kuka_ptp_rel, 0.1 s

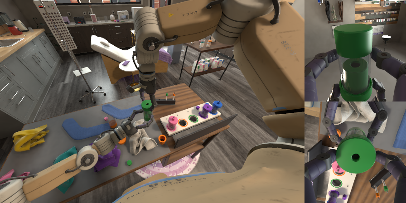R joints 120 11 -113 91 -71 30 157, 402 -133 1149, -2 3 -100, 98 21 -1, 51, tips 0 -33 145, 0 34 146. L joints 43 16 -86 87 11 5 -44, 403 -130 1076, 34 -94 0, 94 34 -1, 42, tips 0 29 145, 0 -30 146. Torso joints 638. Base. Head -22 46. Camera 91 -31 1508, 64 -26 -72, -38 -93 0

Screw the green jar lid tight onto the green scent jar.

R: GRIP(42.7)
R: SET_thumb({thumb_x 0.0, thumb_y -9.1, thumb_z 1.0})
R: SET_index({index_x 0.0, index_y 13.1, index_z 2.0})
L: GRIP(27.5)
